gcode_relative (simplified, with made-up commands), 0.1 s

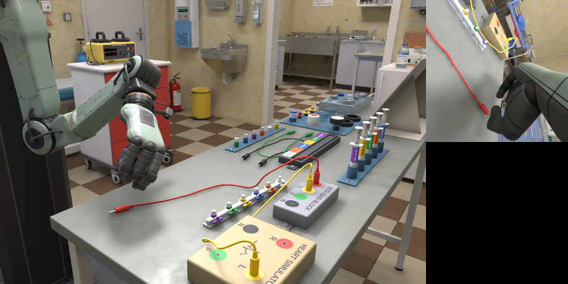R 484 24 53, -6 -50 -87, 98 -20 5, 9, tips 22 36 128, 24 76 130, 8 53 89, -13 49 80. Base. Camera 1053 -318 375, -66 68 -33, 72 70 1

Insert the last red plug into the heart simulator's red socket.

G91 G1 X-0.1 Y0.0 Z-6.3 A0.0 B0.0 C0.0 S9.5
